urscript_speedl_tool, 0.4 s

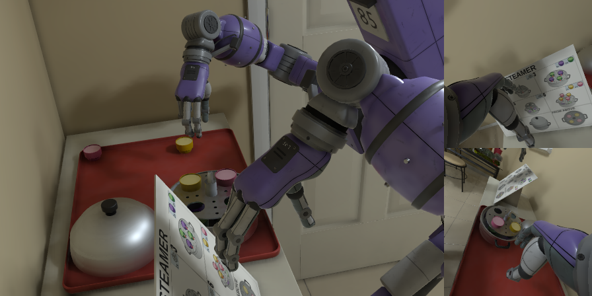R -89 542 1019, 0 100 -1, -29 -1 -96, 57, tips 15 11 125, 24 82 126, 6 83 125, -10 40 65. L 26 419 485, 0 100 0, 92 0 40, 96, tips 15 12 123, 21 -106 124, 4 -106 125, -13 -107 122. Base. Camera 693, -4 51 86, 100 7 0

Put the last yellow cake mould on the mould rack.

speedl(in_tool([-0.135, -0.155, 0.092, -0.01, -0.01, 0.48]), a=5) # right
rq_move(103) # right
set_thumb([0.000, 0.000, 0.000]) # right
set_index([0.000, 0.000, 0.000]) # right
set_middle([0.000, 0.000, 0.000]) # right
set_ring([0.000, 0.000, 0.002]) # right
speedl(in_tool([0.000, 0.000, 0.000, 0.00, 0.00, 0.00]), a=5) # left
rq_move(0) # left
set_thumb([0.000, 0.000, 0.000]) # left
set_index([0.000, 0.000, 0.000]) # left
set_middle([0.000, 0.000, 0.000]) # left
set_ring([0.000, 0.000, 0.000]) # left
set_base([0.000, 0.000, 0.000])
